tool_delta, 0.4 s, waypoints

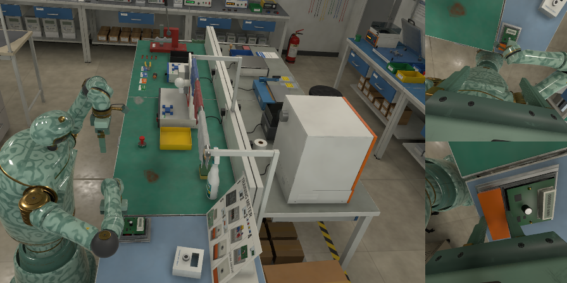R -313 1248 1072, 0 100 0, 100 0 10, 41. L -344 853 1141, 0 100 0, 12 0 -99, 110. Base. Camera 2107, 6 58 81, 100 -9 0

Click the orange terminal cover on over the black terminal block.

R500500506500500500490 L500500500 B500500500
